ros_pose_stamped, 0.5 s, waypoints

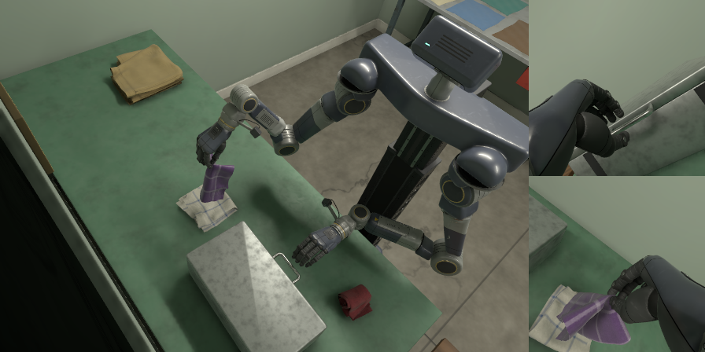R 509 -367 1062, 7 0 -100, 100 -1 7, 0, tips 14 47 122, 22 57 126, 4 56 124, -13 52 122, -27 54 110. L 450 17 941, 77 -4 -64, -64 3 -77, 22, tips 15 -28 124, 21 -65 125, 4 -65 125, -13 -66 122, -27 -68 109. Base. Camera 935 265 2041, -44 -40 -80, -77 63 10
right_pose: {position: {x: 0.5086, y: -0.3671, z: 1.0620}, orientation: {x: 0.710, y: 0.703, z: 0.024, w: 0.026}}
right_gripper: {position: 0.0000}
right_thumb: {thumb_x: 0.0144, thumb_y: 0.0468, thumb_z: 0.1217}
right_index: {index_x: 0.0218, index_y: 0.0574, index_z: 0.1255}
right_middle: {middle_x: 0.0039, middle_y: 0.0557, middle_z: 0.1244}
right_ring: {ring_x: -0.0127, ring_y: 0.0518, ring_z: 0.1220}
right_little: {little_x: -0.0272, little_y: 0.0540, little_z: 0.1096}
left_pose: {position: {x: 0.4500, y: 0.0170, z: 0.9414}, orientation: {x: -0.625, y: 0.656, z: -0.308, w: 0.291}}
left_gripper: {position: 0.0216}
left_thumb: {thumb_x: 0.0148, thumb_y: -0.0283, thumb_z: 0.1242}
left_index: {index_x: 0.0207, index_y: -0.0648, index_z: 0.1249}
left_middle: {middle_x: 0.0038, middle_y: -0.0651, middle_z: 0.1254}
left_ring: {ring_x: -0.0126, ring_y: -0.0655, ring_z: 0.1219}
left_little: {little_x: -0.0274, little_y: -0.0684, little_z: 0.1094}
base: {forward: 0.0000, left: 0.0000, turn_left: 0.000}

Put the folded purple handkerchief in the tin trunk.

right_pose: {position: {x: 0.5086, y: -0.3672, z: 1.0620}, orientation: {x: 0.710, y: 0.703, z: 0.023, w: 0.026}}
right_thumb: {thumb_x: 0.0183, thumb_y: 0.0679, thumb_z: 0.1108}
right_index: {index_x: 0.0204, index_y: 0.0416, index_z: 0.1193}
right_middle: {middle_x: 0.0044, middle_y: 0.0501, middle_z: 0.1220}
right_ring: {ring_x: -0.0127, ring_y: 0.0517, ring_z: 0.1221}
right_little: {little_x: -0.0270, little_y: 0.0540, little_z: 0.1096}
left_pose: {position: {x: 0.4647, y: 0.0072, z: 0.9325}, orientation: {x: -0.628, y: 0.654, z: -0.306, w: 0.292}}
left_gripper: {position: 0.0221}
left_thumb: {thumb_x: 0.0154, thumb_y: -0.0287, thumb_z: 0.1243}
left_index: {index_x: 0.0207, index_y: -0.0650, index_z: 0.1250}
left_middle: {middle_x: 0.0038, middle_y: -0.0646, middle_z: 0.1252}
left_ring: {ring_x: -0.0126, ring_y: -0.0654, ring_z: 0.1220}
left_little: {little_x: -0.0274, little_y: -0.0682, little_z: 0.1094}
